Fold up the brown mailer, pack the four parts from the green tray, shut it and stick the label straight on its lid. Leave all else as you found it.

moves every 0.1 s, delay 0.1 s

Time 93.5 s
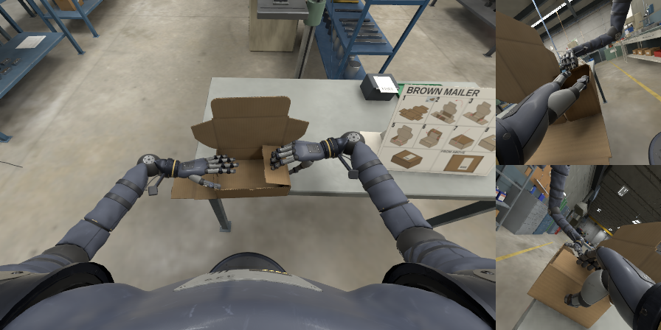C558 R533645330439579493422438491070t515505625i521589626m504591626r488589622l472591609e600619265 L476658323558580483419553476048t568412586i534354593m505344599r477352594l451376582e404620255 E500559

Ri500499500 Ll499501501
Rm500499500
Rm500498500
R499502501500499499500t500503500i500501500m500501500r500495500l500495500 Lt501504504
R498505503500497496500
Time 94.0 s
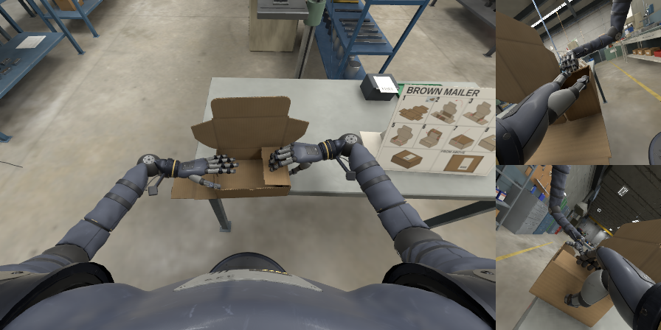C558 R533646330439579492422439490070t515505625i521589626m504591626r488588622l472589609e600620265 L476658323558580483419553476048t569412587i534354593m505344599r477352594l450376582e404620255 E500559

R497507505501496492500m500501500r500495500l500495500
R497507504502497491500t500503500r500495500l500495500
R499507502502499490500t500499500m500501499r500501500l500498501
R499507500501500490500t500505500i500496500m500499499l500504500
R499506500501500490500l500506500
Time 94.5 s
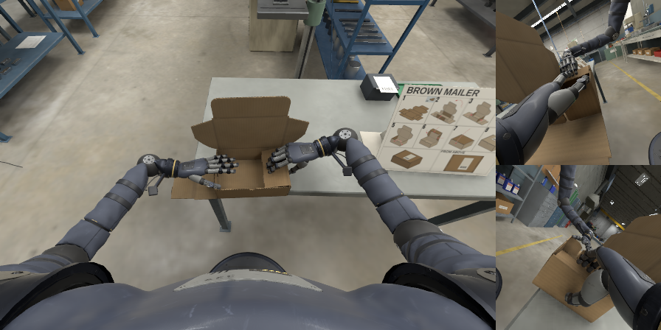C558 R532650331453588492413452485068t516508625i521590625m504592625r488585622l472584610e600618269 L476658323558580483419553476048t569412587i534354593m505344599r477352594l450376582e404620255 E500559

R498505501502500489500t500506500i500496500m500498500r500499500l500503500
R499505501502500488500t500505499i500495500m500496500r500499500l500498500
R499504500501500492500t500505499i500495500m500496500l500496500
Rt500505499i500494500m500495500r500499500l500496500
R500501501t500505500i500494500m500496500l500497500
